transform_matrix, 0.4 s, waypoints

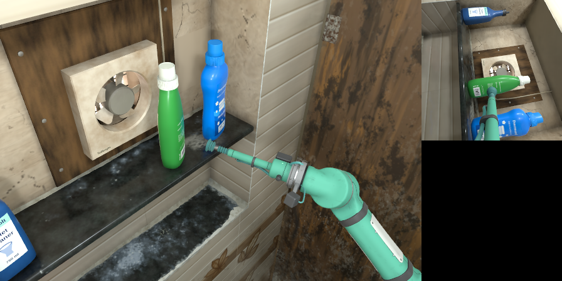R 354 442 466, 43 90 7, -4 -6 100, 40. Camera -314 456 1009, 78 -2 -62, -3 -100 1
matrix: -0.903 -0.044 0.427 0.354 0.429 -0.057 0.901 0.442 -0.015 0.997 0.071 0.466; gripper: 0.040

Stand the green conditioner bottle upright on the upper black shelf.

matrix: -0.902 -0.041 0.429 0.343 0.431 -0.047 0.901 0.420 -0.017 0.998 0.060 0.465
